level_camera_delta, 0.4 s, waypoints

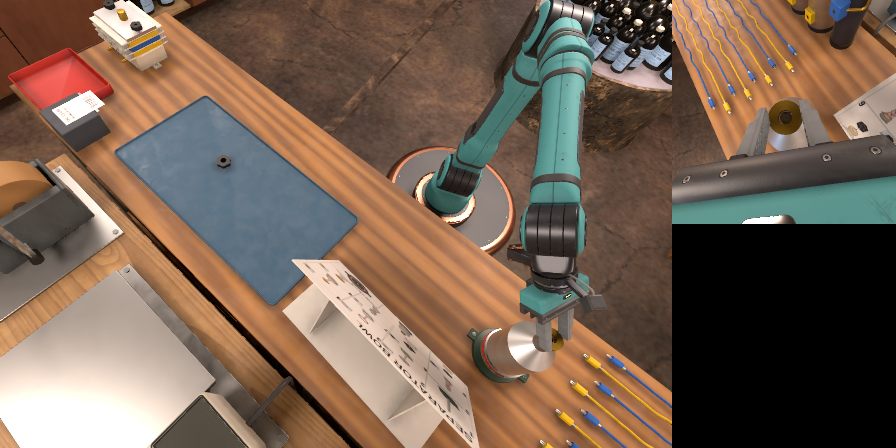R 459 648 119, 30 72 -63, -90 0 -43, 38. Base. Camera 874, 7 88 46, 100 -8 0

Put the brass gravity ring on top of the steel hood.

R502516498506500503462 B500500500
